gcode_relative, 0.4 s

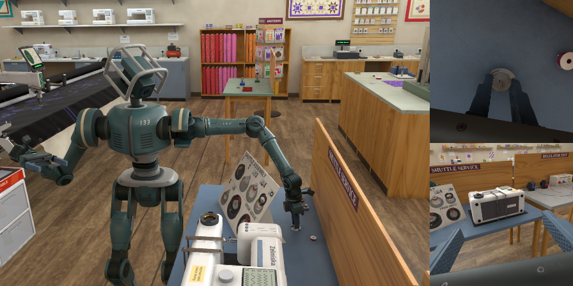R 333 -266 350, 44 90 -7, 89 -42 18, 110. L 202 719 28, -2 13 -99, 99 15 0, 24. Base. Camera 1564 464 894, -94 -7 -34, -6 100 -2

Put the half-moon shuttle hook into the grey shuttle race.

T2 G91 G1 X0.2 Y-0.2 Z-0.4 A0.0 B0.0 C0.0 S0.3
